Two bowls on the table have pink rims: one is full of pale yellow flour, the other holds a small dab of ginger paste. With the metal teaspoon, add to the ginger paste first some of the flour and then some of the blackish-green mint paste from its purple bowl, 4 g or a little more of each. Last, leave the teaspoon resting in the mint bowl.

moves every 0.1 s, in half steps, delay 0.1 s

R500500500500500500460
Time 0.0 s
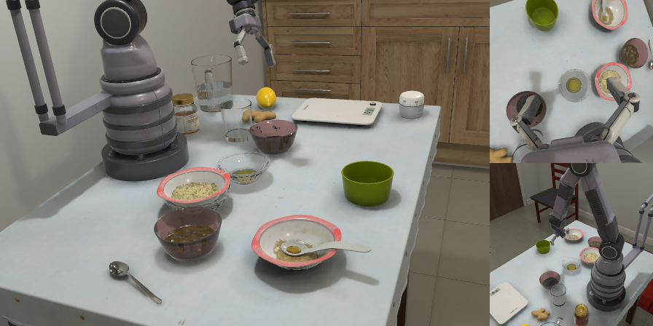C525 R502566512517587454446469422092

R499502497500504500460
R497504494501512498460
R493508487503522499460
R491512479503530499460
R489516469504540497460
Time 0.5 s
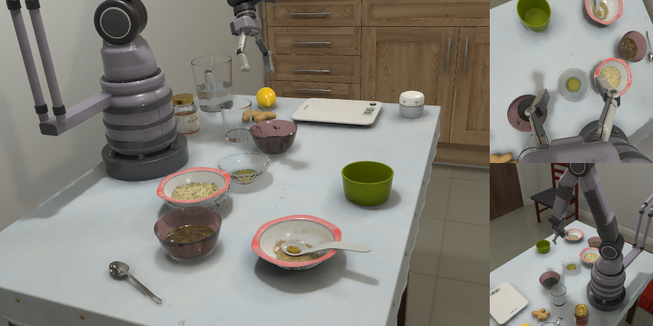C525 R501567510512588453437470428063

R489518462504546497466
R488518459504550497500
R488520455504554497500
R492522452502556496500
R493522451502554496500
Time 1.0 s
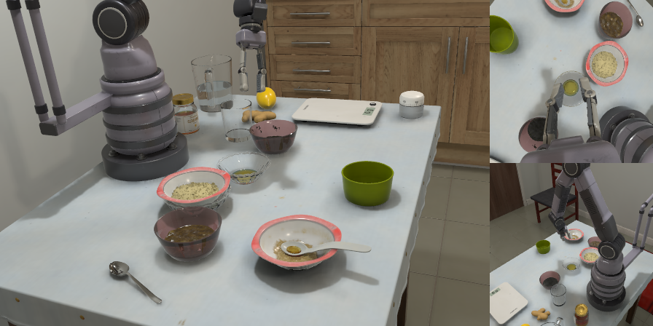C525 R498572500493589455411474462025

R494520449501554494500
R493520446501556494500
R493520442500556496500
R495522438498556495500
R493522437498556495500
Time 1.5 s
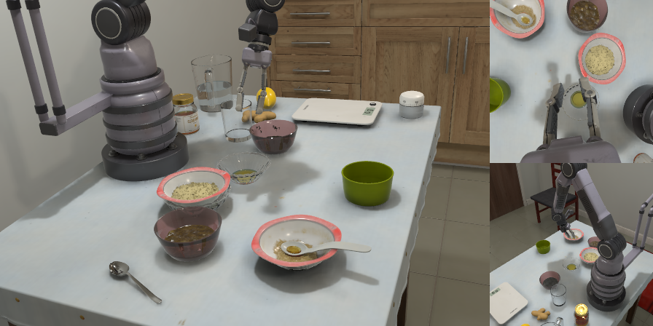C525 R496578485476590464403479511025

R492520434498554492500
R490520431497554494500
R487520432497554494500
R481520435497554494500
R476520439498554495500
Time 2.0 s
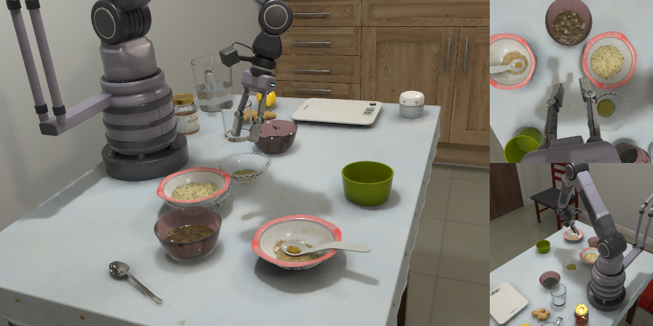C525 R494584468466591477420485558025

R472520444497554496500
R467520443497554496500
R462520445496554498500
R459520446496554498500
R457522445496556498500
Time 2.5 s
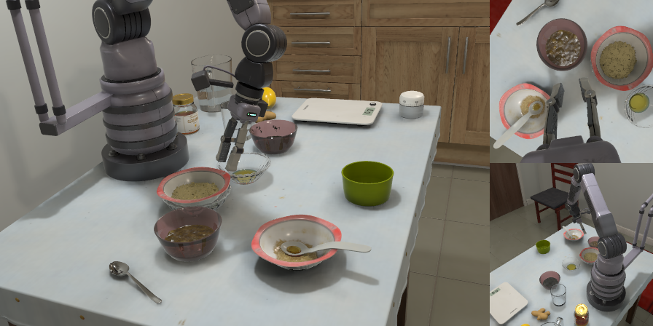C525 R485589453462592494458489590025

R453522445496556498500
R449520443494556499500
R447520444494554499500
R444520444496554500500
R442522443496556500500
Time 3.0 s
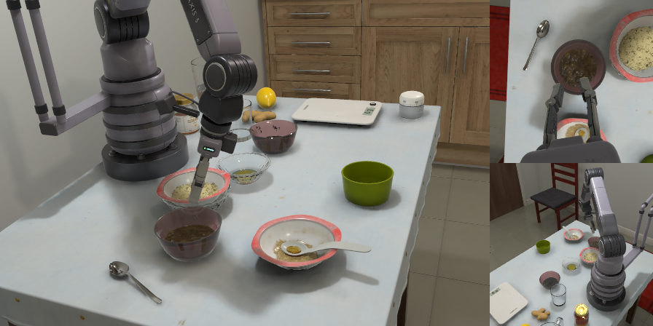C525 R472595437464593510509493599025

R441520445493554501500
R436520447495554502500
R436522449495550502500
R437524452495548502500
R446526461495540502500
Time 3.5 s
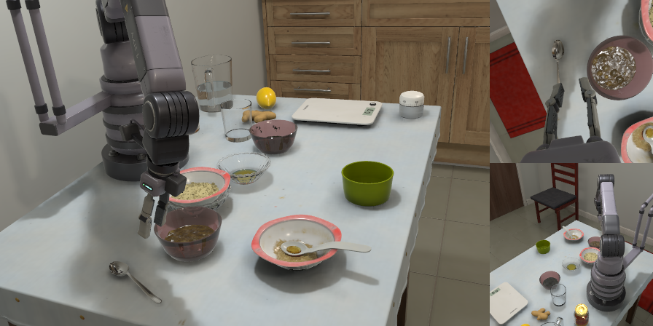C525 R456600423471593522555498583025

R458532473497532501500
R473540483499520502500
R484546491499512502500
R495544497
R499538497
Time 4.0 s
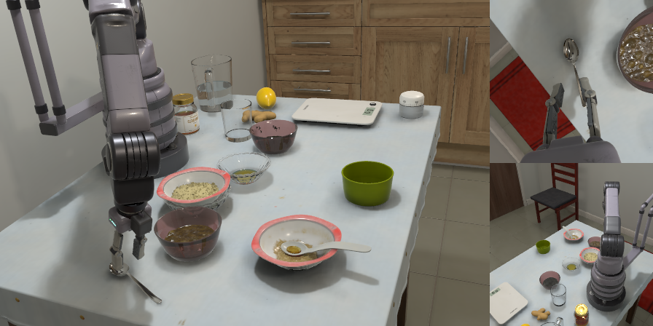C525 R448610417475593526572500569025

R501530498
R500522500
R500512500
hold
hold
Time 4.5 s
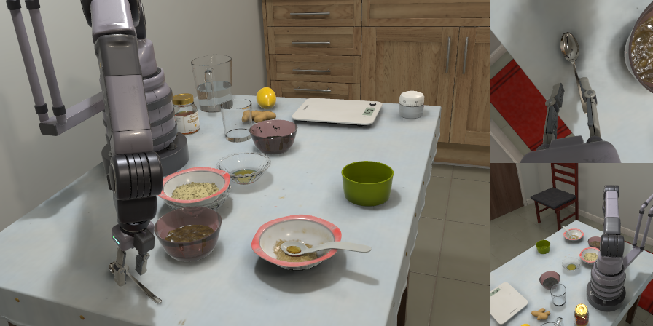C525 R448617417475593526572500569025

hold
R501502503
R502506505
R503508506
R503510506
R503510504
R503510504
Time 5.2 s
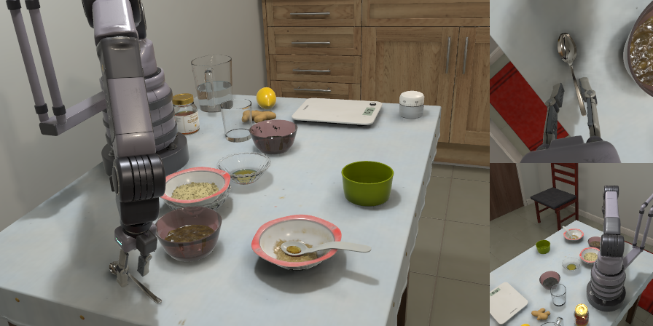C525 R448618418475593526572500569025

R503510506
R503510506
R503510504
R502510501
R500508500
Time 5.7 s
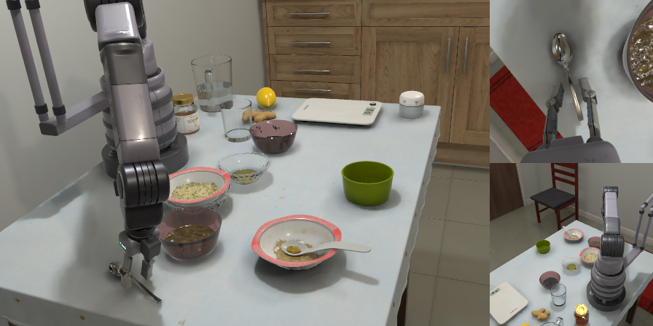C525 R449621420475593526572500569025

R500508500
R500508500
R500508500
R500500500
hold
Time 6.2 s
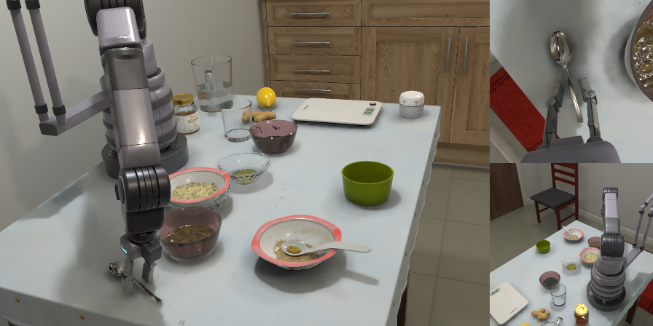C525 R449622420475593526572500569025

hold
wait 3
R500500500500500500475
hold
hold
hold
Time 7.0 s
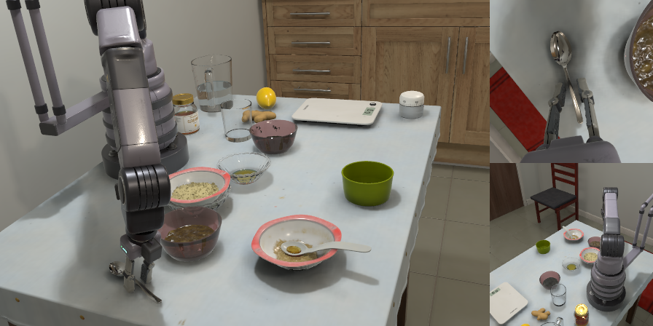C525 R449622420475593526572500569015

hold
hold
hold
hold
R500498500
R500490500501500498500
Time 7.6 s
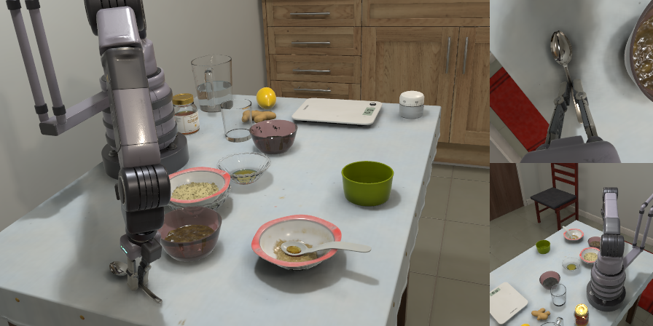C525 R449622419475593526572500569005

R500478500
R499466502501500498500
R505452507498498499500
R515440519490492501500
R527434535481484506500
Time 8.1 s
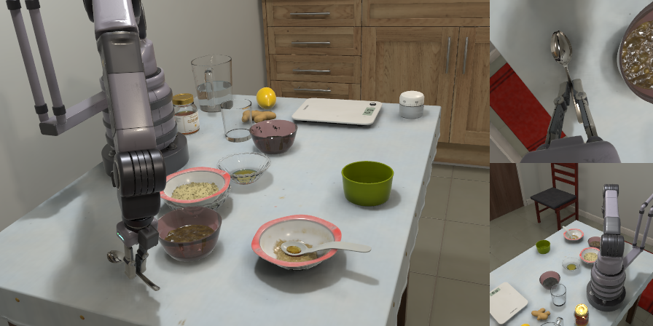C525 R449615420476594526572499570005

R539434553475474509500
R550442571471462507500
R557454588473452504500
R560470599481444497500
R561482609491436491500
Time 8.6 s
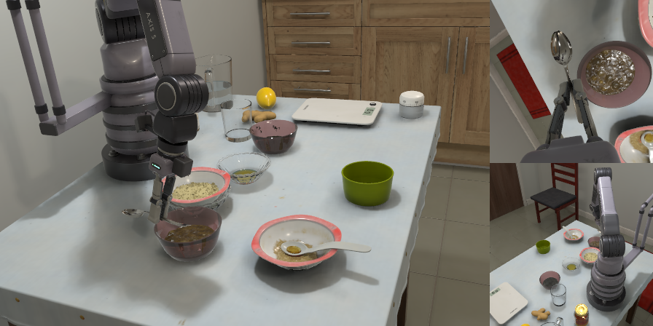C525 R460600436468595495549521585005

R556488606501440482500
R548486599507450470500
R540484590515468456500
R535484578520488447500
R531488565522496451500
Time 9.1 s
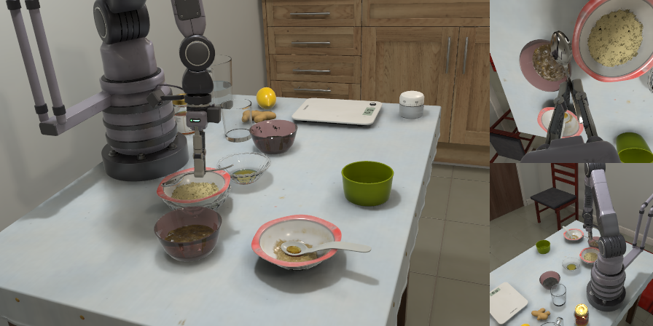C525 R475594465502599488509512599005

R528494556522486464500
R523500546517480477500
R514502533508484486500
R508502518502490492500
hold
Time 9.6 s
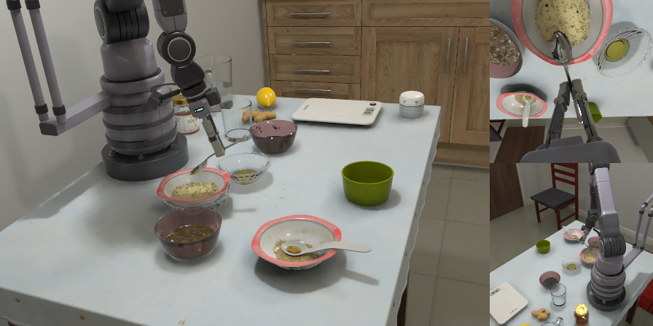C525 R481593477527596503499497600005

hold
R501500498
hold
hold
R497504501501500494500
R496510500501500485500
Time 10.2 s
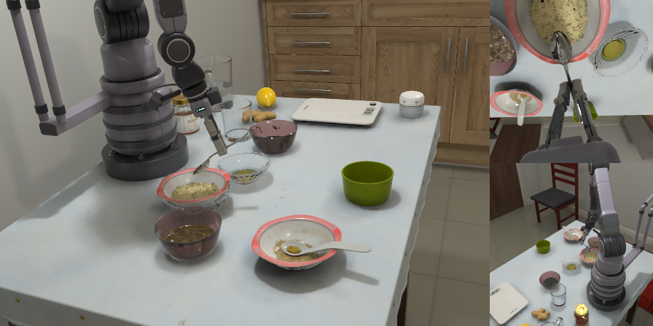C525 R481593478528596504497497600005

R495520497501502473500
R494528494499502468500
R497532496496502473500
R504534497496502486500
R504534500496500503500
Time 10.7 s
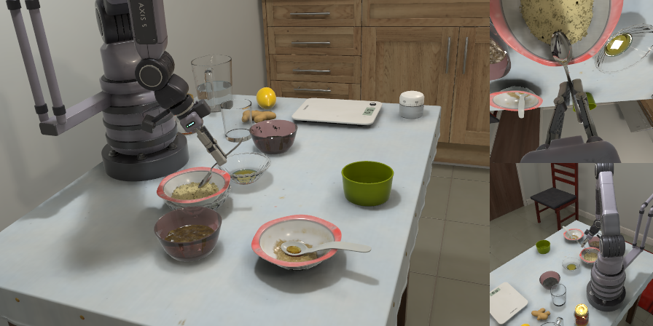C525 R481599477548588503498497600005

R504532502496500516500
R499526502498500524500
R495522502500500530500
R490520501501500532500
R486516501502500533500
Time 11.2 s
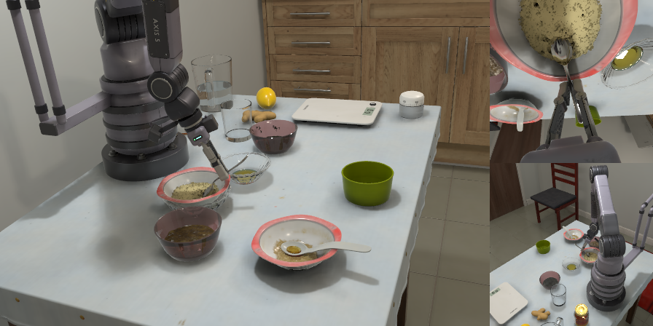C525 R480607478532595501498499600005

R483514502504502534500
R484510500504502534500
R485506503504500534500
R487504502503500536500
R492500502500500538500
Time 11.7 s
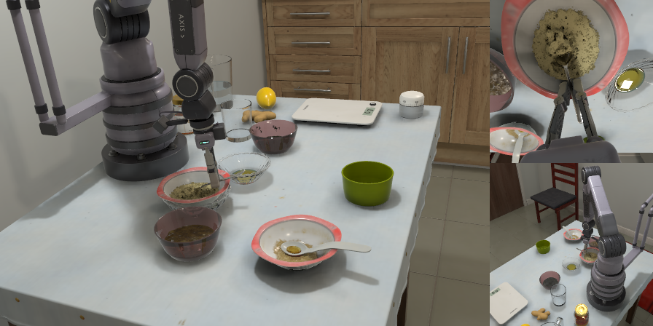C525 R476610478504600504500496600005

R496494503499498540500
R504490502497498539500
R511490501495498538500
R512492500497500530500
R510494499500500521500
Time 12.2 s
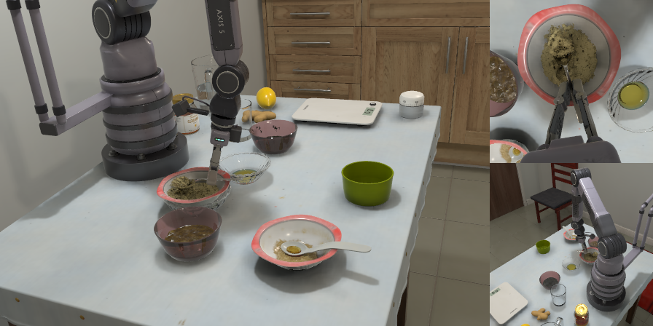C525 R477608479466594501499498600005

R512494495501498510500
R517492489503492504500
R528488481502484501500
R539486474502476501500
R550486463500470500500
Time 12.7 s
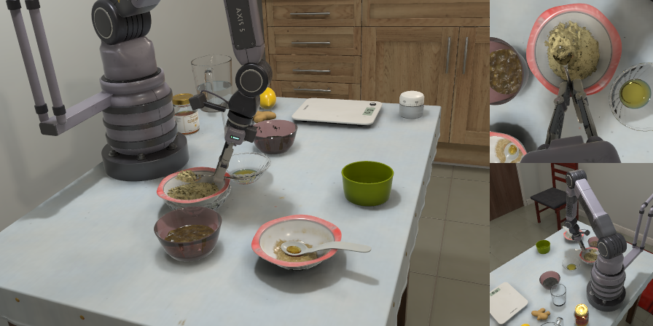C525 R482606476459591500492497600005

R561486456500464500500
R565490451500458500500
R566494450500456500500
R565498447498454499500
R563500448496450498500
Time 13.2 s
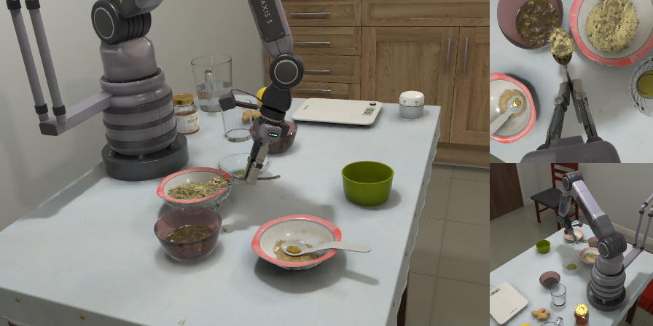C525 R499603463462591486457496590005

R559500450493446496500
R554502452490446493500
R548502453488446489500
R540502456487444486500
R530504462488446484500
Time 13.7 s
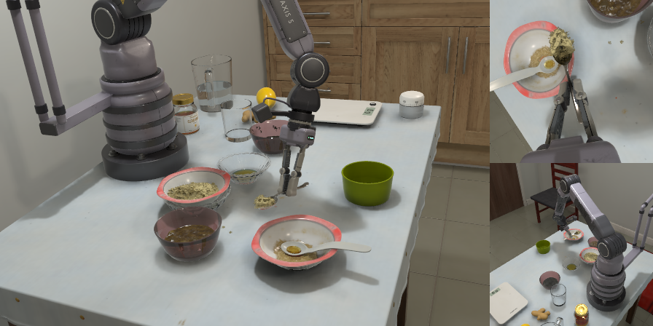C525 R512604451477591466422504563005

R518504471491454484500
R509502480492466485500
R505502487493476487500
R501502494496486491500
R501500498499494497500
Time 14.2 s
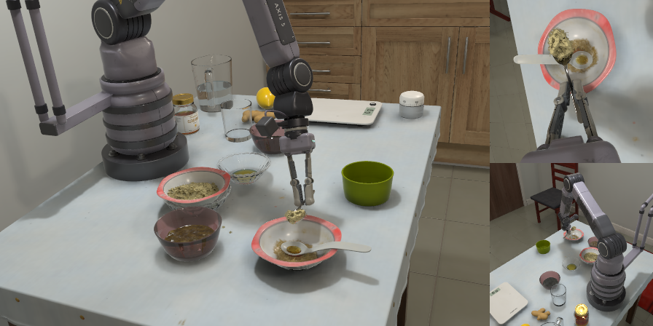C525 R517605444505589455406520529005

hold
hold
hold
hold
R496502500499494497500
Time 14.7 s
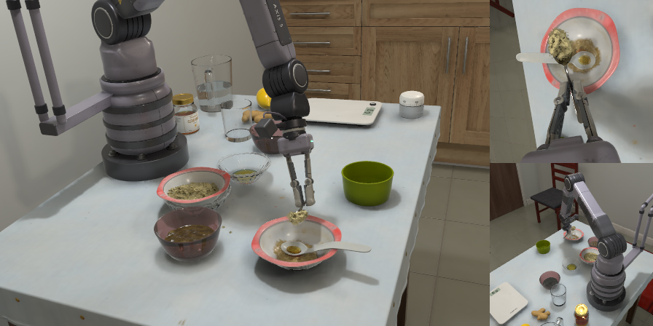C525 R517605444508589455406522526005

R493504501501488494500
R495502502509488487500
R497498501519494481500
R502496496529508480500
R507492492535520478500
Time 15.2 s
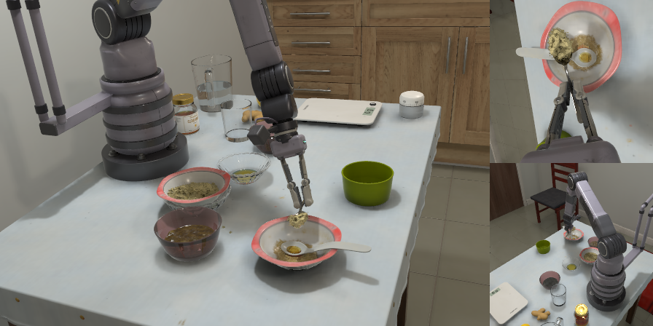C525 R516605444519590462407529521005

R510490490540520481500
R506490489541508491500
R498492487546496500500
R500492484550498504500
R503490479554504509500
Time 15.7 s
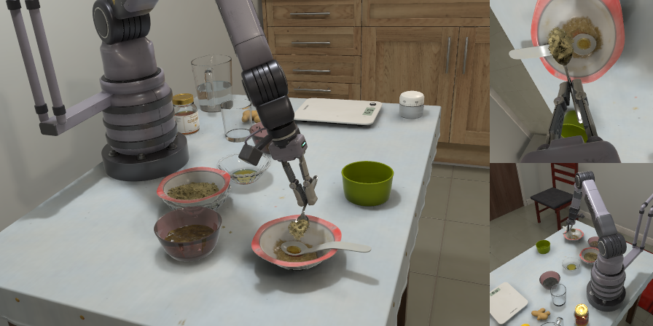C525 R518603441527596494413527541005

R501490473557508508500
R497490471560510503500
R494488469559508491500
R488490468556506481500
R483492468551506473500
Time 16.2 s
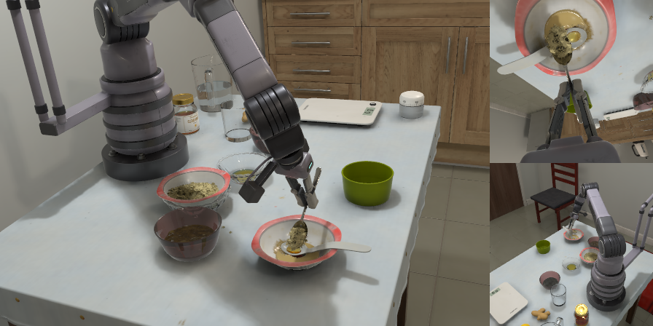C525 R518600434526587542415499553005

R478492470546506466500
R476494473538508464500
R476498478531512464500
R484496484521510475500
R493494492509508487500
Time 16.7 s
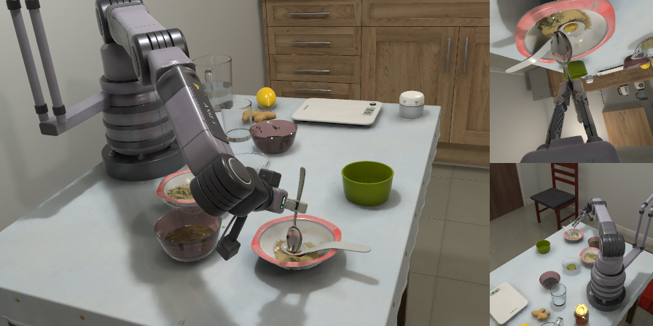C525 R512599426550554568419501559005

R505488503494504503500
R512482511481502517500
R513476523473502524500
R507476533468504526500
R493474546470508522500
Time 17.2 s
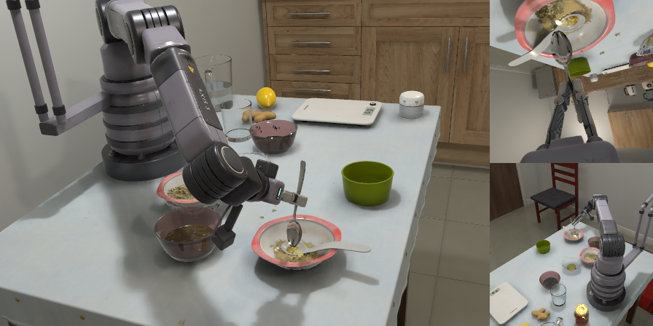C525 R513595428550564559422502563005

R478474561476514514500
R462478577484524509500
R447484589492534507500
R438490596496544507500
R437496602499550511500
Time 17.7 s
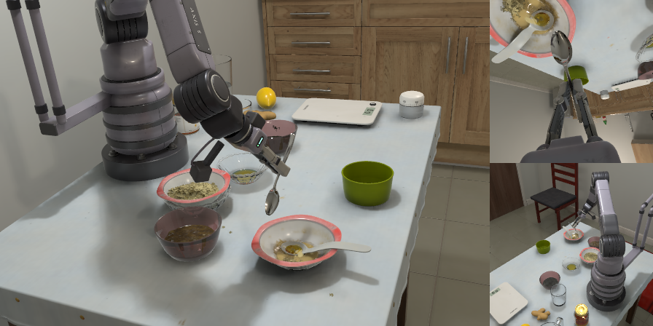C525 R506589445551577538434506575005

R436500602500552516500
R436500602502550517500
R438500594504546518500
R443504583506542515500
R453512565506534510500
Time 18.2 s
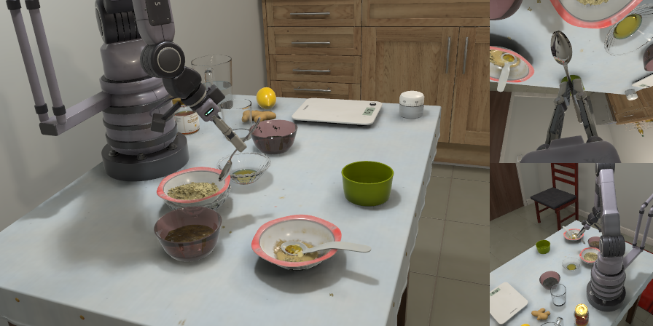C525 R487588473551585512478500597005

R466524545507528504500
R477534526504520500500
R488540509502512496500
R496534503
R500524500499502497500
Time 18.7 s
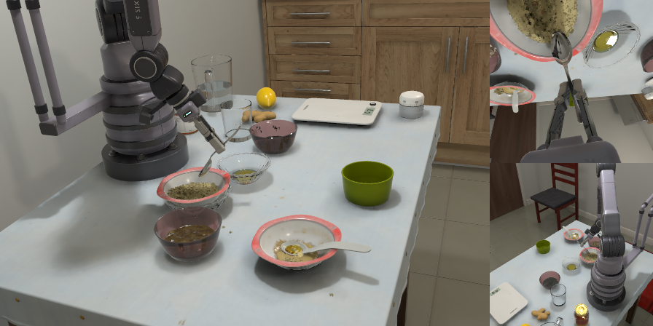C525 R480595482551586506496495600005

R500518500
R504514500497502501500
R509516500497502505500
R511522501498500512500
R506528501498500520500
